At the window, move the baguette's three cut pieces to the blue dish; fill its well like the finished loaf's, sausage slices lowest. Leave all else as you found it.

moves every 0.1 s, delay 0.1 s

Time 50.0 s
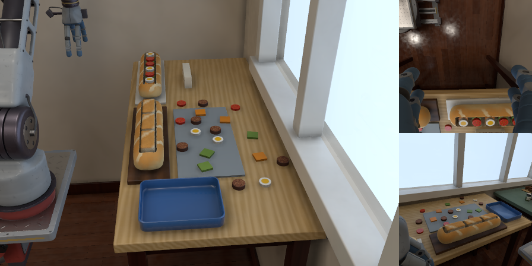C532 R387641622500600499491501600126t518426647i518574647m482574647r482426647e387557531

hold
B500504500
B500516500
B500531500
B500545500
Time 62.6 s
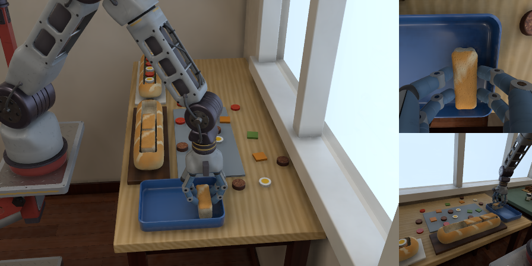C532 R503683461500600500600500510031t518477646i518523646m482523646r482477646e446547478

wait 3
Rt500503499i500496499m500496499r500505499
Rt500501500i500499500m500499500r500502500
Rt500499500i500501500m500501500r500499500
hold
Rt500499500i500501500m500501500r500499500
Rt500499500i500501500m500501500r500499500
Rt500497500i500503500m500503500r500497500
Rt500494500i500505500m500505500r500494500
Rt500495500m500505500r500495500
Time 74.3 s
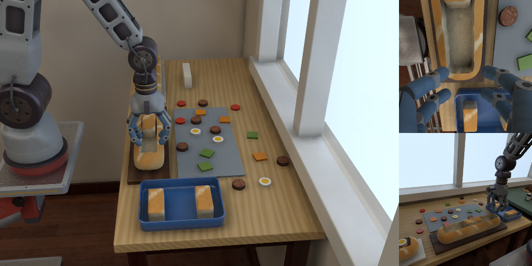C532 R464664504500600499600500510045t518470646i518531646m482531646r482469647e406527499

R491497551
R492499550
R493502547
R495505540
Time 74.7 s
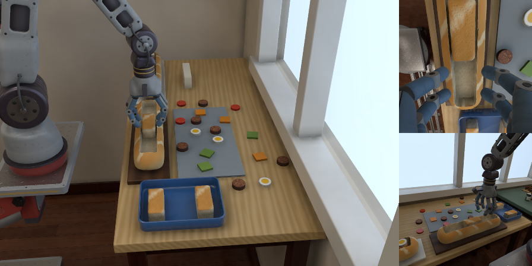C532 R460663526500600499600500510045t518470646i518531646m482531646r482469647e405527506

R495507531
R497509520
R499509511
R500506505
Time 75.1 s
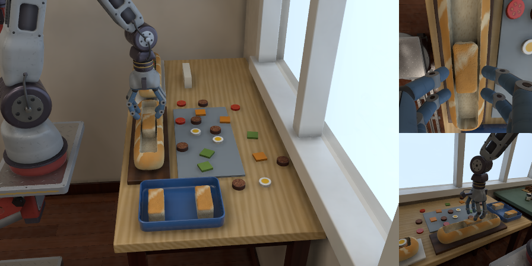C532 R458666540500600499600500510045t518470646i518531646m482531646r482469647e408529512

R500502502501500500500
R500500500
hold
hold
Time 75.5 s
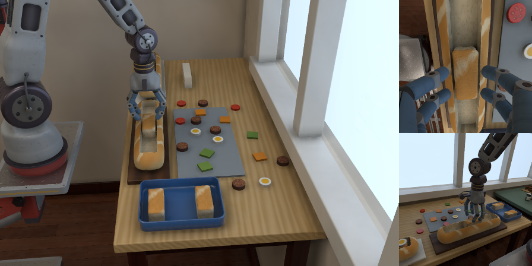C532 R458667541500600500600500510045t518470646i518531646m482531646r482469647e409529513

hold
R500505499t500496500i500503500m500503500r500497500
R501511499
R501513499r500497500
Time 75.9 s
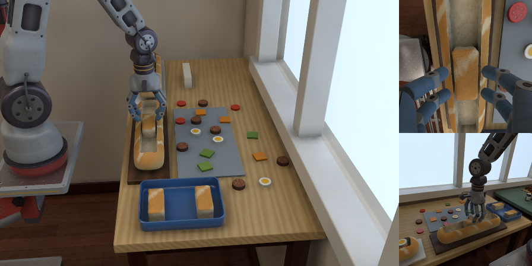C532 R458669541500600500600500510048t518468646i518532646m482532646r482468647e410529513

R500511500
R500507500
R500505500
hold
